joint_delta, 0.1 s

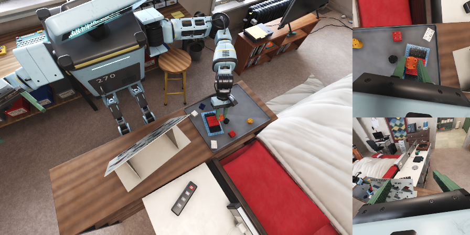R joints 57 79 20 141 -91 72 33, 387 -299 489, 86 39 -34, 42 -91 2, 110. L joints 121 76 -115 108 -101 50 18, 508 415 105, 40 -12 -91, -30 -95 0, 30. Torso joints 444. Base. Camera 775 -24 896, -42 24 -87, 48 88 1

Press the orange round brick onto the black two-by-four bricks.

L478444507482477491558470 B500500500
